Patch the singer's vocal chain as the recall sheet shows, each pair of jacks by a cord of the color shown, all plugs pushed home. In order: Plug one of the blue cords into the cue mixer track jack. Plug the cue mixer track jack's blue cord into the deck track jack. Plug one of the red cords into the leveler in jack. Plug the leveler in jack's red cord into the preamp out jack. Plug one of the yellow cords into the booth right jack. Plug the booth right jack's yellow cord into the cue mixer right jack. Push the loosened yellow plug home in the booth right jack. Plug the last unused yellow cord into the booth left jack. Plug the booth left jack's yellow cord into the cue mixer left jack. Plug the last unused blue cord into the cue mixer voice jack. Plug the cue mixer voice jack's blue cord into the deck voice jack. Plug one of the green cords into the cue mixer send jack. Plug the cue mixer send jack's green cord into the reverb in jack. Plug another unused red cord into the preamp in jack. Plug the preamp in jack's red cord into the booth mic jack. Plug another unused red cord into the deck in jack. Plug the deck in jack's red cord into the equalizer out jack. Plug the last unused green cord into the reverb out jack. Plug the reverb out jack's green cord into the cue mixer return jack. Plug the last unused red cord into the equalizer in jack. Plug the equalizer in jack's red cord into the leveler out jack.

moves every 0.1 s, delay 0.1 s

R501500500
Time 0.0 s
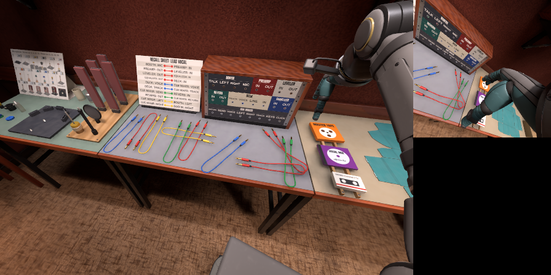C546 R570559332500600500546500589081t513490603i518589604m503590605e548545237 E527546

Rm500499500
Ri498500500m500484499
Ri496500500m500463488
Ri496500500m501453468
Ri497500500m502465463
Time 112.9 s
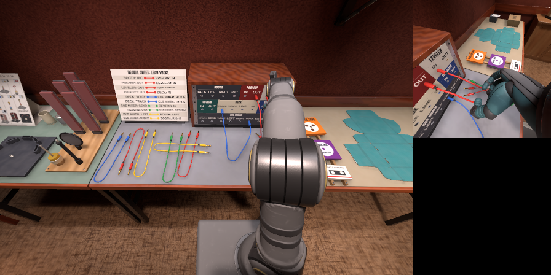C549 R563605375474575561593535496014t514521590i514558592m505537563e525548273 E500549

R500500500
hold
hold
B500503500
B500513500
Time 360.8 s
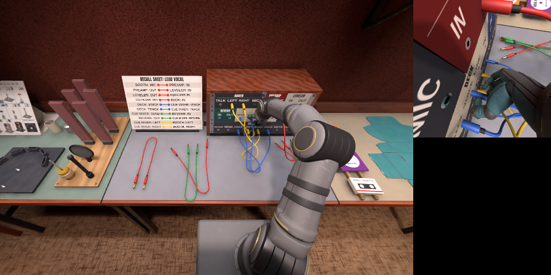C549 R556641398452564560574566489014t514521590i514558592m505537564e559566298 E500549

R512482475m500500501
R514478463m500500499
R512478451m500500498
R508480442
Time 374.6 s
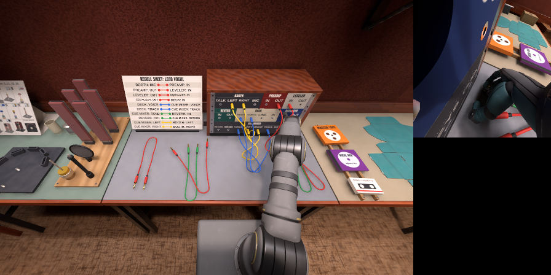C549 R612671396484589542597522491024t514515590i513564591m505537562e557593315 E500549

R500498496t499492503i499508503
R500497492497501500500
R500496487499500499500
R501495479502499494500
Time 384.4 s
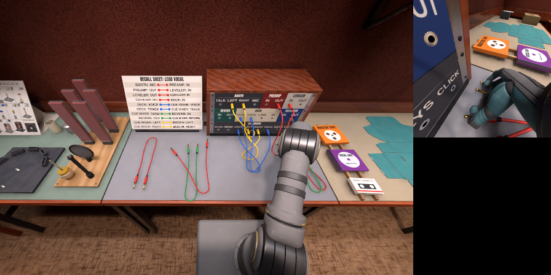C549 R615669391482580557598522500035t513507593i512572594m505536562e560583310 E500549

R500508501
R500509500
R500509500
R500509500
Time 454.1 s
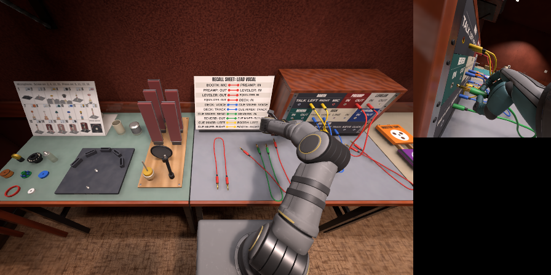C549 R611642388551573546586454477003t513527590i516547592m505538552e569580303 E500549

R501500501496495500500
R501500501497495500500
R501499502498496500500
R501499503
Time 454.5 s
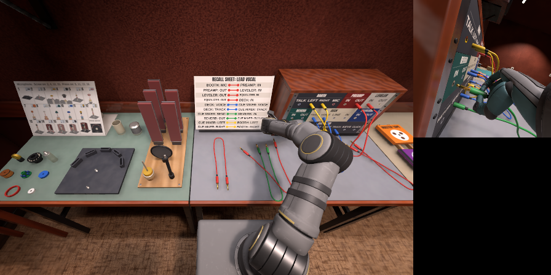C549 R611642388548575546587454484003t513527590i516547592m505538552e570579303 E500549

R500499505
R500499506
R500499507t500505499
R500499506
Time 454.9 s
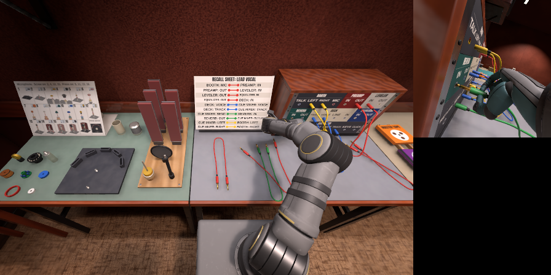C549 R611642390548575546587454485003t513527590i516547592m505538552e570579303 E500549

R500500504
R500500502
R500500501502498500500e504501498
R500500500504496500500
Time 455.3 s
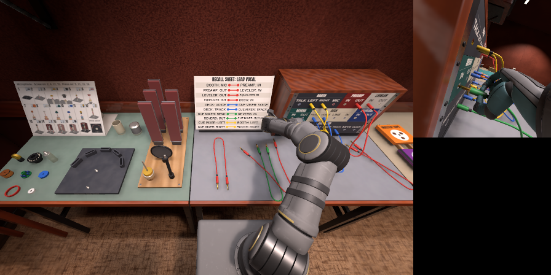C549 R611642391548575546587454485003t513527591i516547592m505538552e569580304 E500549

R500500500506494500500
R501500499508492500500
R500500500507492500500
R501500499506494500500
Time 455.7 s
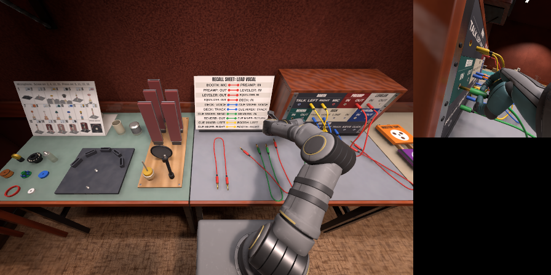C549 R611642391544571554588454488003t513527591i516547592m505538552e571579302 E500549

R500499500504496500500
hold
hold
hold
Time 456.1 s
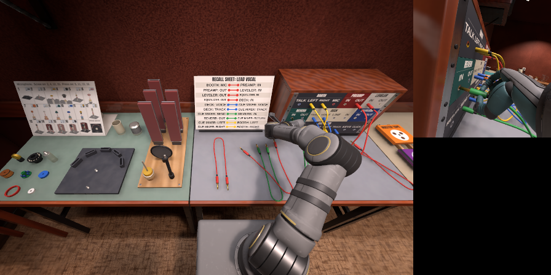C549 R611642392542569560589455490003t513527591i516547592m505538552e572578300 E500549

R500500500t501506497i501493496m500500501
Rt501510495i502490494
R500500501
R500500502t501511495i502490494
R500500505
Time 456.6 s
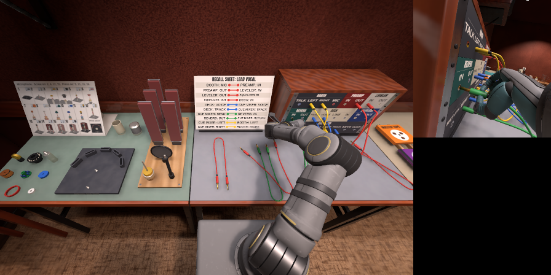C549 R611642392542569560589455490002t512528590i516546591m505538553e572578300 E500549

R500500508
R499500512t502513493i501488493
R499499515t503515492i502486492
R499500518t503517491i502485490
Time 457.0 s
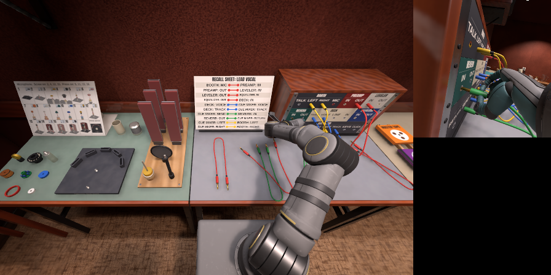C549 R611642394542569559589455490002t512528590i517547591m505538553e572579302 E500549

R499500519t504518489i503483488
R500500519t505520488i504482486
R500500519t506520488i504481486
R500500515
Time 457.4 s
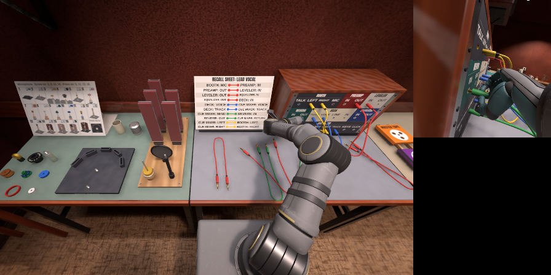C549 R611642398542569560589455490001t510529589i516546591m505538553e571582305 E500549

R500500512
hold
hold
hold
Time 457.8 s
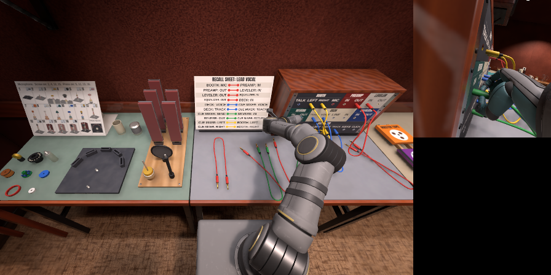C549 R611642400542568560589455489001t509529589i516546591m505538553e570584306 E500549

R500500506
R500500502
R500500499
R500500497
R500500497
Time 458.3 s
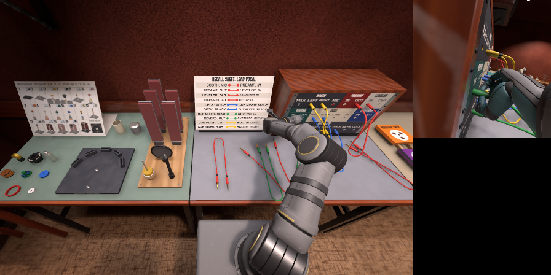C549 R611642399542568560589455490001t509529589i516546591m505538553e571583305 E500549

hold
hold
hold
Rt505516492i503485490
Rt502506498i501494497
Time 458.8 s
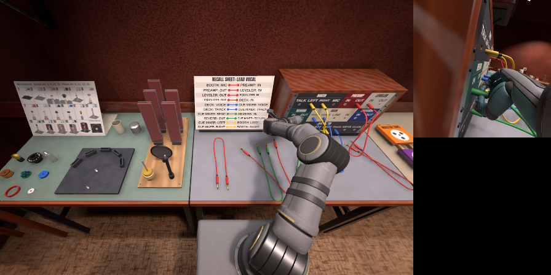C549 R611642398542569560589455490001t511529589i516546591m505538553e571582304 E500549

Rt500499500i500501500
hold
Rt500498499i500501499
Rt500498499i500502499
Rt500494500i499507500m500500501
Rt501492501i498510500m500499505
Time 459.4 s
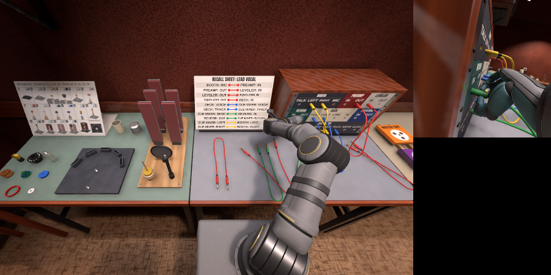C549 R611642398542569560589455490005t511526589i516549591m505538553e571582304 E500549

Rt502496501i498507500m500498506
Rt502500501i499503500m500499506
Rt502501500m500500505
Rm500500503
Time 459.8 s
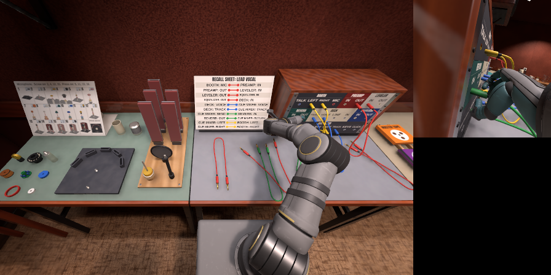C549 R611642398542569560589455490014t513520590i514558591m505536558e571582304 E500549

Rt501500500m500501503
Rm500501504
R501500500
R500498499m500501504
R499496497m500501504
R496491492
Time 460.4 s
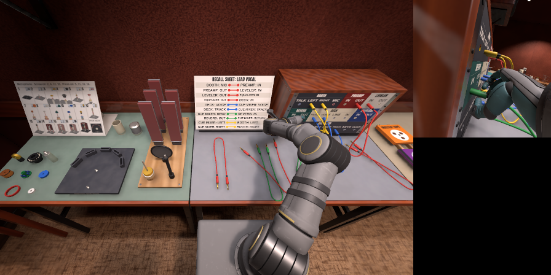C549 R611641398542569560589455490014t514521590i514558591m505536563e571582304 E500549

R493486485
R490479474500497502500m500500499
R488477463500493504500m500500498e503459463
R483482455500489507500
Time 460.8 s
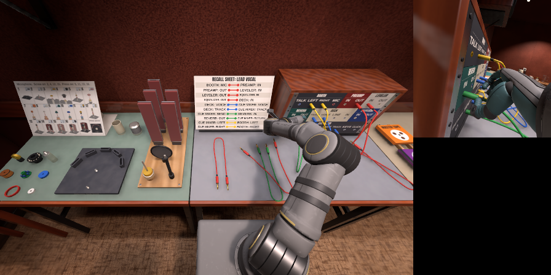C549 R608637392540569560589456491014t514521590i514558591m505537564e571576300 E500549

R477492452500485509500
R469504457499483510500
R464514465498482511500
R461519474497481511500
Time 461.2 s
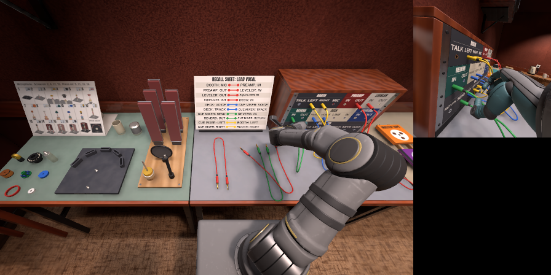C549 R600634378524572566593464506014t514521590i514558591m505537563e570562286 E500549

R461522480497481512500
R461522483497481512500e502493484
R461522484496482511500e505496486
R461523484496482511500e507499488
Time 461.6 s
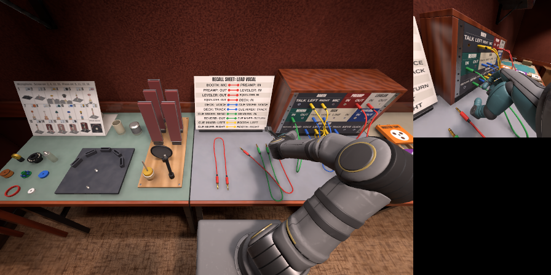C549 R586641371500575566593476527014t514521590i514558591m505537563e568557279 E500549

R461523485495481510500e508501490
R459525485495481510500
R458527485494481510500
R456533488494482509500
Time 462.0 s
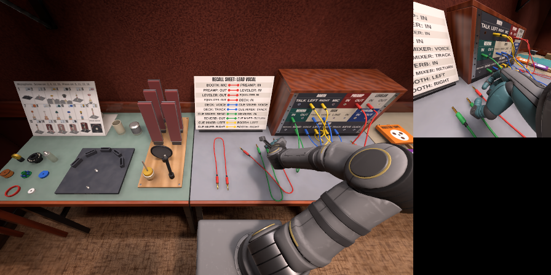C549 R573649366478577560588488547014t514521590i514558591m505537563e571557275 E500549

R457537491494483508500
R465537497496488506500
R476532502497492504500
R486524505
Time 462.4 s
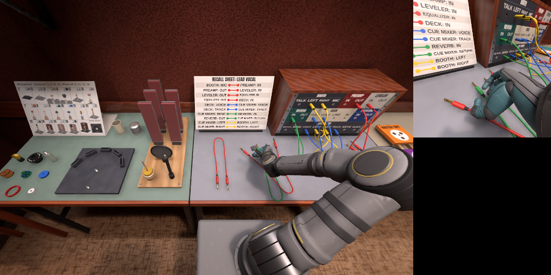C549 R559661363462578550579499562014t514521590i514558591m505537563e577563278 E500549

R493517506
R496510504
R498506503
hold
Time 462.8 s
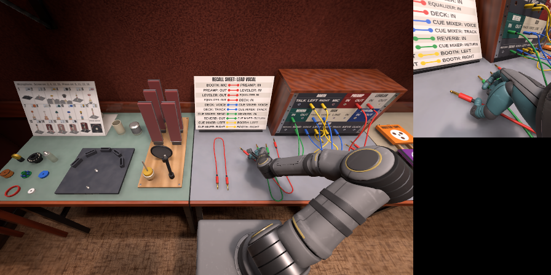C549 R556666364460578548577500563014t514521590i514558591m505537563e580569283 E500549

hold
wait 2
R498502502
R496504505
R493509510500501500500
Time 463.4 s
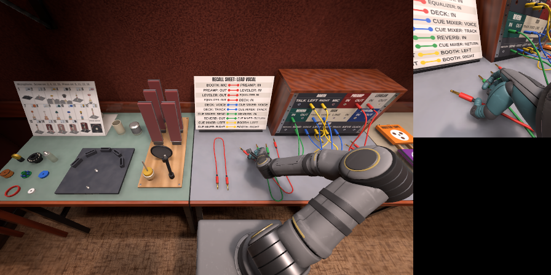C549 R556667365460578548577500563014t514521590i514558591m505537563e580570284 E500549

R491512513
R490516513500502500500
R491518511e504522517
R494516508e505520513
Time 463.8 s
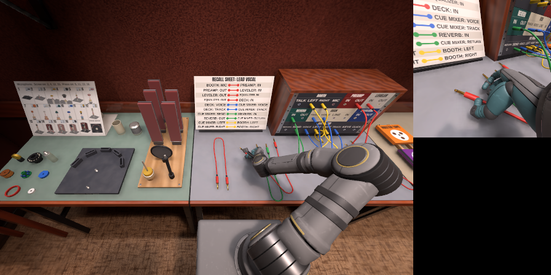C549 R553670368461578549578500563014t514521590i514558591m505537563e580573289 E500549

R496513505e505516508
R498509503e503510505
R499506501e501506503
Re500503502
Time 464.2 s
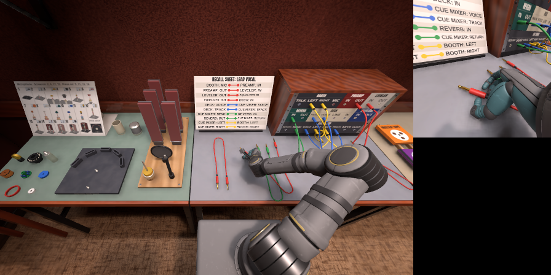C549 R551675370461578549579500562014t514521590i514558591m505537563e582579292 E500549

hold
hold
Rt500503500i500498500
Rt500505500i500496500
hold
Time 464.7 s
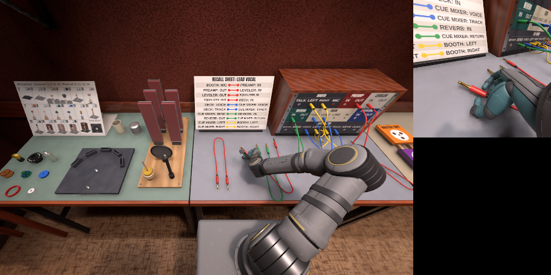C549 R551675370461578549579500562013t515522590i514557591m505537563e582579293 E500549

Ri501496500
Ri501496500
Rt499502500i500496500
Ri500496501
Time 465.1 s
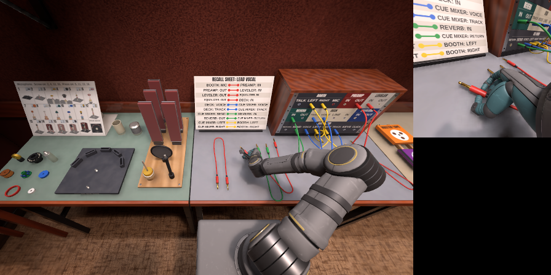C549 R551676370461578549579500562006t515526590i515552591m505537562e582579293 E500549

Rt499503501i500496501
Rt500503500i501496500
R500502500t500500499i500498499
Rt500505497i501494496m500500498
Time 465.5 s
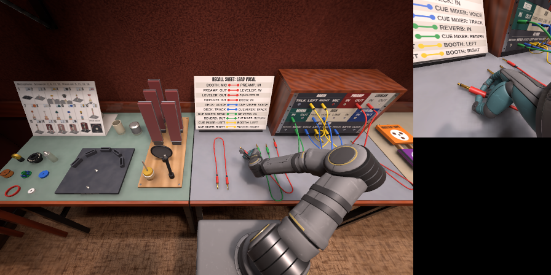C549 R551675370461578549579500562003t515527591i515549592m505537562e581579293 E500549

Rt501510495i502490494m500500497
Ri502490495
Rt501510496m500500497
hold
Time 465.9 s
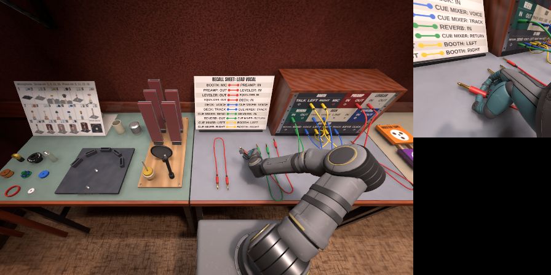C549 R551676370461578549579500562002t515528589i516547590m505537560e582579293 E500549

Rm500500497
Ri501491495
hold
Rt501511495m500500498
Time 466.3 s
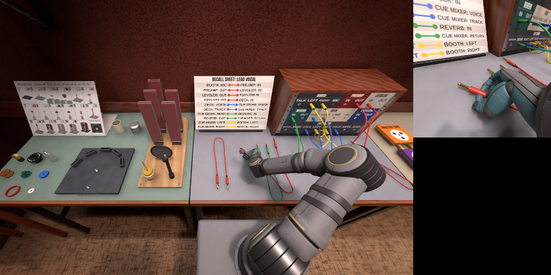C549 R551676370461578549579500562002t515528590i516547591m505537557e582580293 E500549

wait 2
R501498500m500500498
R501494499
R502486498
R504478496501500501500t500507497i501493497m500501499
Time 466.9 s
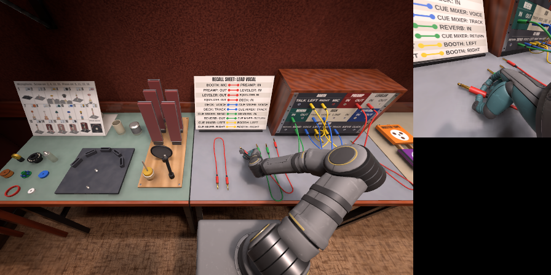C549 R551675370461578549579500562002t515528590i516547591m506537554e581579292 E500549

R506467493503499502500t500504499i501496499m500501499
R509458490505498505500
R512449486509497507500
R514443483512495510500i501495497
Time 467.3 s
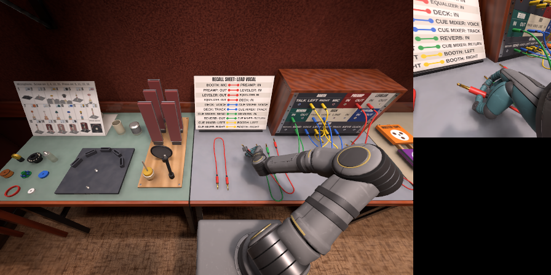C549 R553666368459576551578500562003t515527590i516548592m506538553e580571286 E500549

R516440480515494513500t501506497i501494496e518488428
R516439479516493515500t501508497i501493496e525503419
R517439479518493517500t501509496i501492496e530523413
R517437480519492518500t501510496e530542410
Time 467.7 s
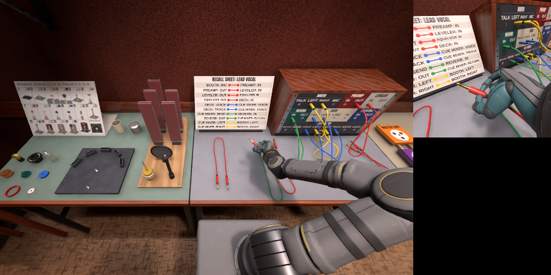C549 R557647363447562558575501567003t515527590i516547591m506538553e585565265 E500549

R517436481520492520500t501510495i501491495
R517435482521492521500t502511495i501490494
R517434483521492523500
R516434484522491523500
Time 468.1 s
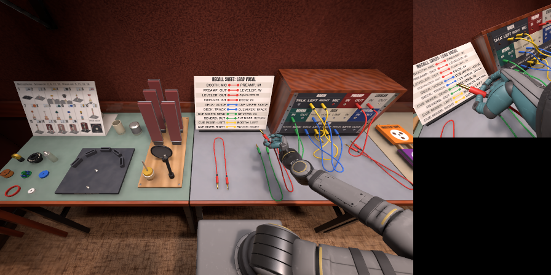C549 R561626356432537563568501573002t515528590i517547591m506538553e593580238 E500549

R514434486521491524500
R513434487520491524500
R511434489519491525500
R509434490518492525500
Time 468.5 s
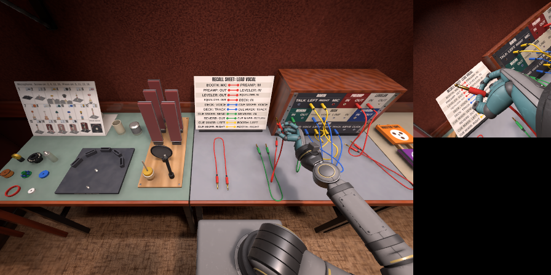C549 R565604351421503561561501579002t515528590i519547591m506538553e595606224 E500549

R508434491516492525500
R507434492515492524500
R506434493513492522500
R507434493512493521500
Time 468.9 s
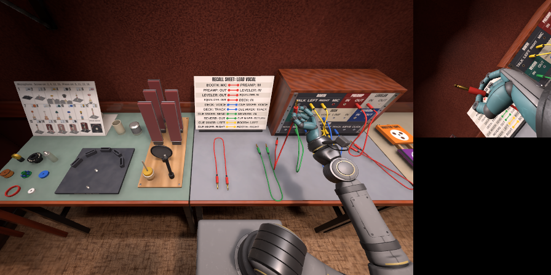C549 R568581347419470551553501585002t514528590i519547591m506538553e596620227 E500549

R507433493511494519500
R507433493509495517500
R506433493507496513500t504511495i499490494
R506433493505497509500
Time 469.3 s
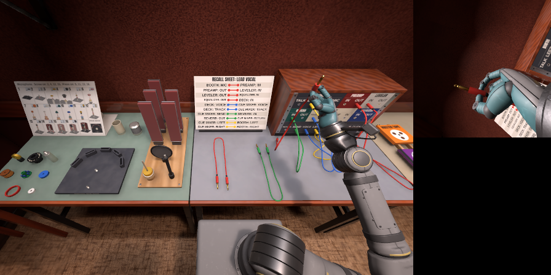C549 R571559344425448540546501589002t514528590i519547591m506538553e598621234 E500549

R506433492
R506434492i502491495
R505440493
R504449494
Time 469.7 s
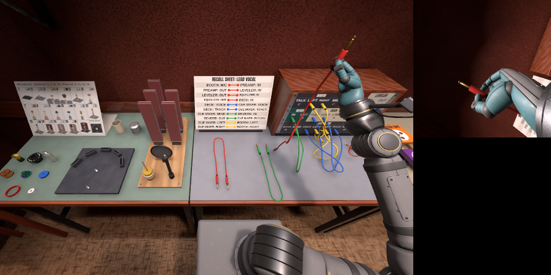C549 R573537341428440536544501590002t517528590i516547591m506538553e600608236 E500549

R504462496
R503472497
R502482499
R501489500
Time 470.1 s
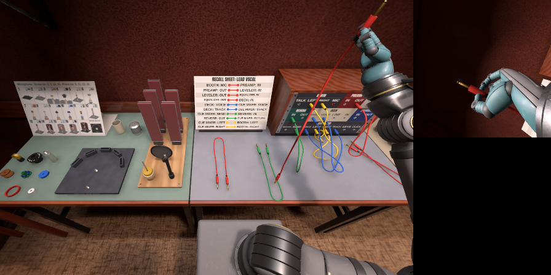C549 R575522339428440535544500590002t517528590i517547591m506538553e599597236 E500549

R500494500
hold
hold
hold
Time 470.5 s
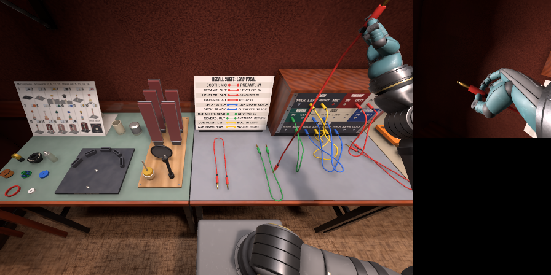C549 R575519339428440535544500590002t517528590i517547591m506538553e598594236 E500549

hold
hold
R500500502
R500500503
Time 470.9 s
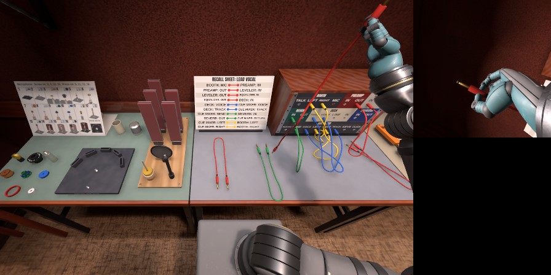C549 R575519339428440535544500590002t517528590i517547591m506538553e598594236 E500549

hold
hold
hold
hold
